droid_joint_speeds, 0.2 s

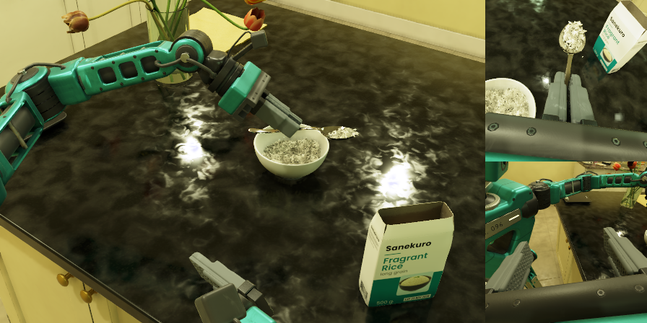R joints 71 30 -29 99 -41 88 -52, 339 -60 306, -48 85 -24, 80 53 28, 94. L joints 94 78 -76 93 -77 52 -13, 562 391 187, 76 -36 -54, -43 -90 0, 8. Torso joints 141. Camera 362 -390 716, 12 79 -60, 99 -15 0

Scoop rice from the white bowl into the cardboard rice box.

[-0.02, 0.00, 0.00, 0.01, -0.01, 0.00, -0.01, 0.00, 0.26, -0.41, -0.11, 0.12, -0.51, 0.15, 0.76, 1.00, 0.006]
